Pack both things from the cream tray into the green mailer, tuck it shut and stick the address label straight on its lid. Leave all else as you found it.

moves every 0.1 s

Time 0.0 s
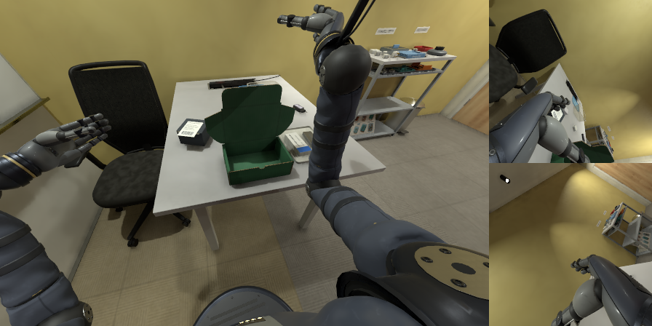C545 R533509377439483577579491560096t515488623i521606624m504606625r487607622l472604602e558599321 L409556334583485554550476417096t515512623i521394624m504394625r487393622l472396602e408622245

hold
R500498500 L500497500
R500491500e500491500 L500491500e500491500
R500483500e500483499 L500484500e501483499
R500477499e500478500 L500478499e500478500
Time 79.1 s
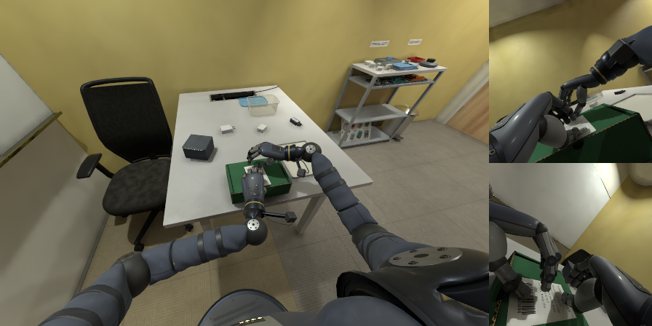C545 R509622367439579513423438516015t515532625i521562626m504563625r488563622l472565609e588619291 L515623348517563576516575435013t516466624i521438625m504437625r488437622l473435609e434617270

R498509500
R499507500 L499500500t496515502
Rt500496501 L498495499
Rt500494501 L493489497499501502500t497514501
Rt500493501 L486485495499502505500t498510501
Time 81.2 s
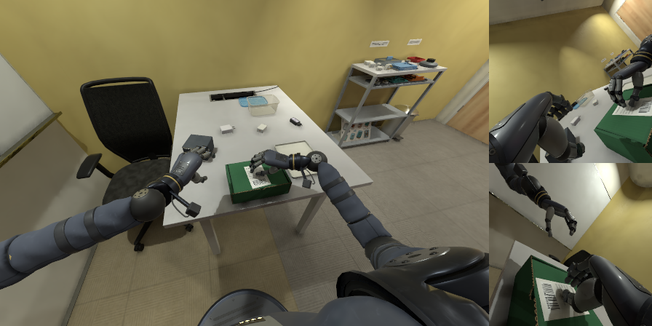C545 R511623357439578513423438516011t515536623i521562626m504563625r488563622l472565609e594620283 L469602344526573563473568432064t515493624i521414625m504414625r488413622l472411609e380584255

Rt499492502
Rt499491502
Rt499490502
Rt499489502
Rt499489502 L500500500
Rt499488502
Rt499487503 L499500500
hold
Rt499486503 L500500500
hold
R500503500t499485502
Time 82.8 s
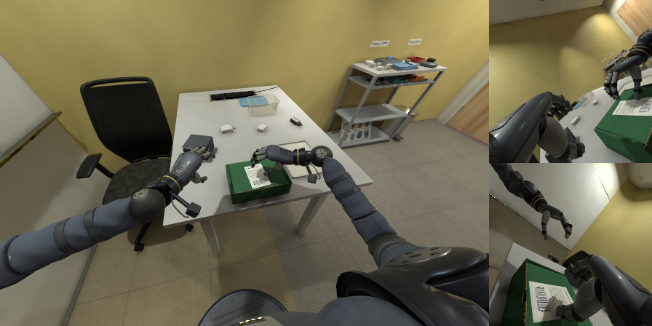C545 R516617358439579513423438516059t515502624i521577626m504577625r487578622l471580610e597618284 L469602344526573563473568432064t515493624i521414625m504414625r488413622l472411609e380584255

R538483510500503500500t500500499
R540485509500506501500t502513502m500503500
R540487507501509501500t502514502
R539488505501513502500t500508501
R538489504501516503500l500501500
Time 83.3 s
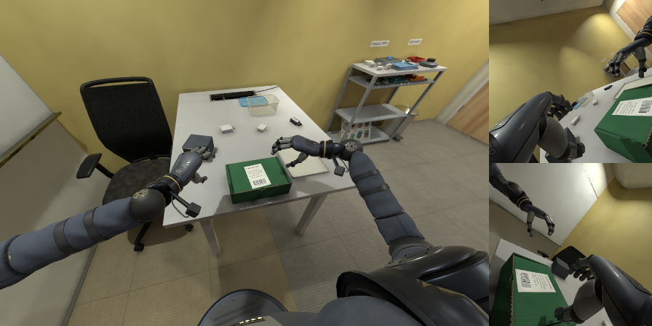C545 R537609363440577522428436526065t517506624i521586626m504586625r487586622l473589609e606613279 L469602344526573563473568432064t515493624i521414625m504414625r488413622l472411609e380584255

R537490503501517502500
R535490503502516502500t499501500
R533490503502516502500
R528493502501513502500
R519495501500509502500
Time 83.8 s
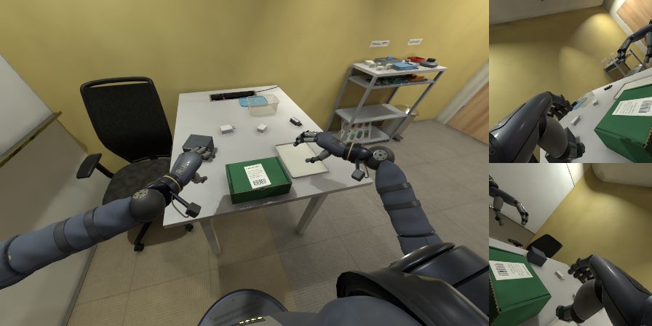C545 R556603366446574541441432544063t515507624i521586626m504586625r487586622l473588609e610614266 L469602344526573563473568432064t515493624i521414625m504414625r488413622l472411609e380584255

R511497501500505501500
hold
hold
hold
hold
R494501501500499500500t500504500i500497500m500496500r500496500l500498500
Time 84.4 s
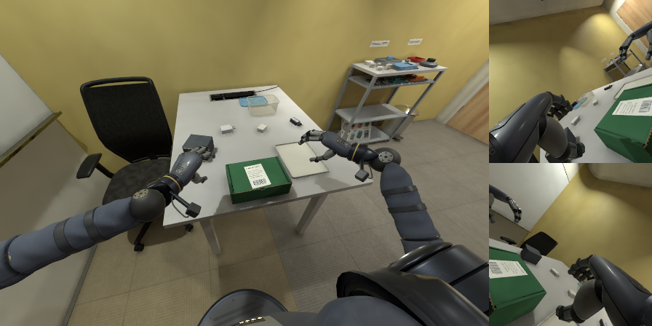C545 R559602366447573543444432547063t515507624i521586626m504586625r487586622l473588609e610614265 L469602344526573563473568432064t515493624i521414625m504414625r488413622l472411609e380584255

R486503502500496499500t500512500i500489500m500488500r500488500l500490500
R475506502499493498500m500488500
R467508502499490498500t500511500i500489500m500488500r500488500e497498518
R462509503499489499500t500510500i500487500m500488500r500487500l499494499e494499522
R459509503499488499500t500510500i500487500m500489500r500488500l500490500
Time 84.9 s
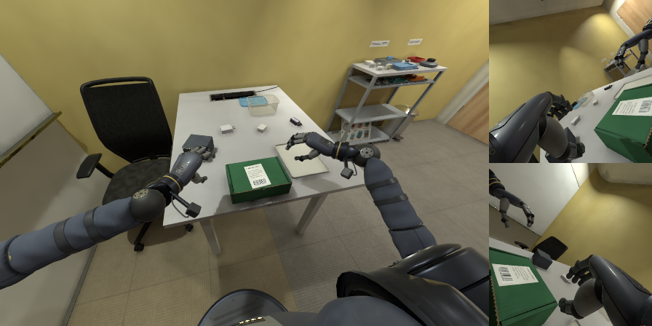C545 R544606367444575535436434539035t515521625i521571626m504570625r487571622l473577610e608614273 L469602344526573563473568432064t515493624i521414625m504414625r488413622l472411609e380584255

R458510503499488498500t500510500i500493500m500495500r500494499l500489500
R459510503499488498500t500504500i500496500m500496500r500497499l500495500
R459509503500488498500t500504500l500495500
R458509503500488498500t500504499i500496499m500497500r500499500
R458510502499489498500t500502500i500499500m500499500
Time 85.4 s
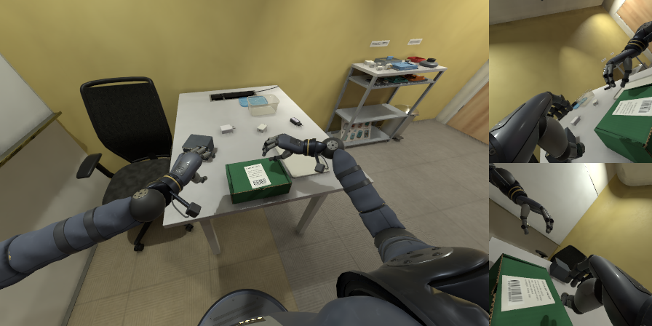C545 R521612368440578520426437523017t515530625i521562626m504562626r487563621l472566610e598615288 L469602344526573563473568432064t515493624i521414625m504414625r488413622l472411609e380584255

R459511501499491499500
R462513499500494500500i500501500 L500500500
R466514497500497500500
R476514496
R485514497
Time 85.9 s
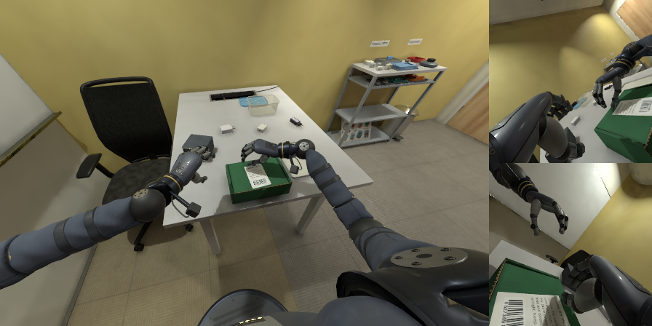C545 R502619367440579513423438516016t515531625i521562625m504562626r487563621l472565610e587618294 L469602344526573563473568432064t515493624i521414625m504414625r488413622l472411609e380584255

R493512498
R498508500
R501502500
R502497500
R507492503t499497501
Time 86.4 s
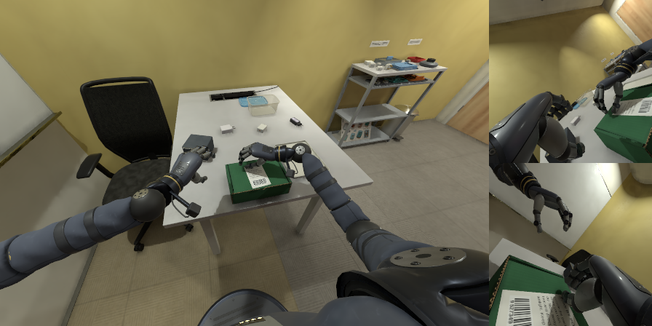C545 R500622366440579513423438517014t515533624i521562625m504562626r487563621l472565610e586619293 L469602344526573563473568432064t515493624i521414625m504414625r488413622l472411609e380584255

R515490505
R524493506t500499500
R529498507
R525502507
R517505505
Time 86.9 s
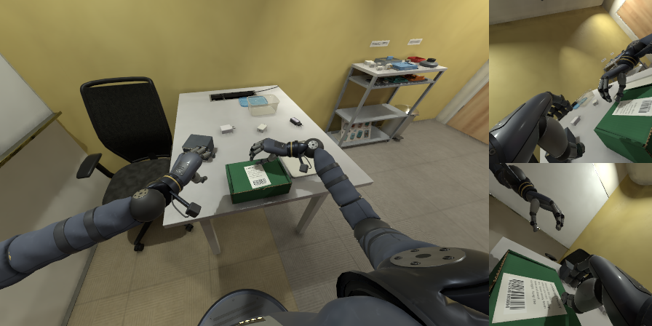C545 R512619370439579513423438517016t515531625i521562625m504562626r487563621l472565610e590616293 L469602344526573563473568432064t515493624i521414625m504414625r488413622l472411609e380584255

R508508503
R502509501
hold
R501500500t500495500i500504500m500504500r500504500l500504500
R505493499t500484500i500513500m500512500r500510500l501510500
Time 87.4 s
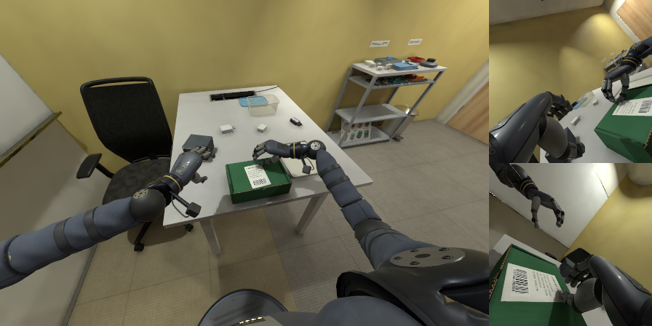C545 R514622371440579513423438516015t515533624i521562625m504563626r487563621l472565610e590617293 L469602344526573563473568432064t515493624i521414625m504414625r488413622l472411609e380584255

R513485499t500472499i500519500m500519500r500517500l500516500
R525481497t500477500i500520500r500515501l499519500
R535481495t500487500m500514500r500513500l500514499
R541483495500503500500r500509500
R541485495500506501500t500501500l501503499
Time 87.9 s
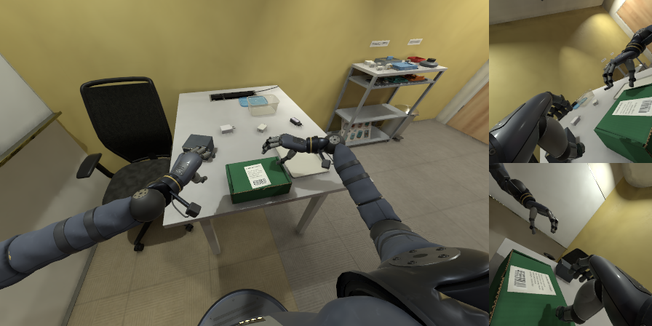C545 R530613369440579514423438518064t515506624i521585625m504585626r487584622l472587609e600612290 L469602344526573563473568432064t515493624i521414625m504414625r488413622l472411609e380584255

R538487494501511502500
R534488494501515502500l500501500e522497469
R532489495501516503500e519498468
R531489495502517503500e513501468
R529490495501517502500
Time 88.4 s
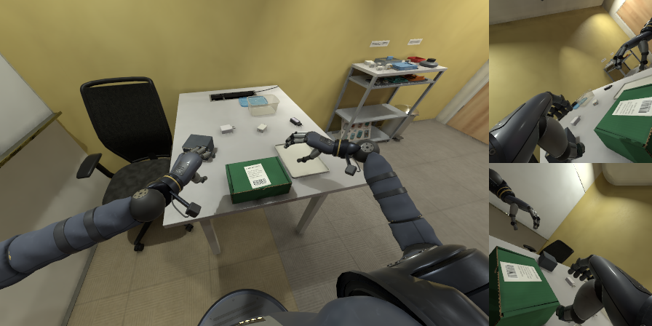C545 R549606367443575532434434536063t515507624i521586625m504586626r487587622l473589609e610611273 L469602344526573563473568432064t515493624i521414625m504414625r488413622l472411609e380584255

R526491496501515502500
R520494497501511502500
R513496498501508501500
R506498499
R501499500500501500500
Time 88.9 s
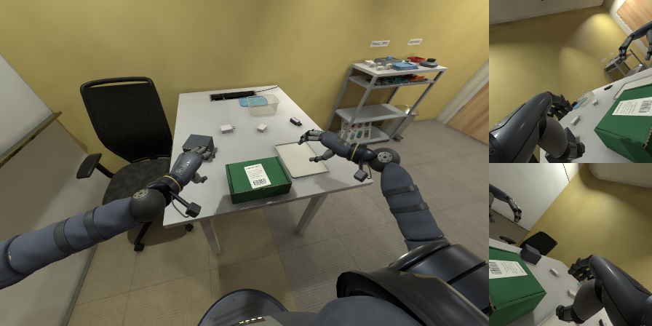C545 R559602366448573544444432547063t515507624i521586625m504586626r487587622l473589609e612612264 L469602344526573563473568432064t515493624i521414625m504414625r488413622l472411609e380584255

hold
hold
hold
hold
hold
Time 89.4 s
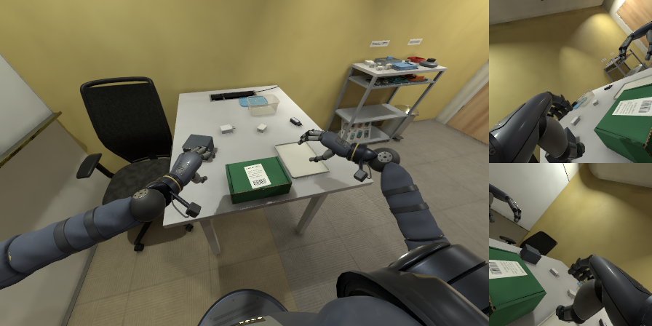C545 R559602366448573544444432547063t515507624i521586625m504586626r487587622l473589609e612612264 L469602344526573563473568432064t515493624i521414625m504414625r488413622l472411609e380584255

hold
hold
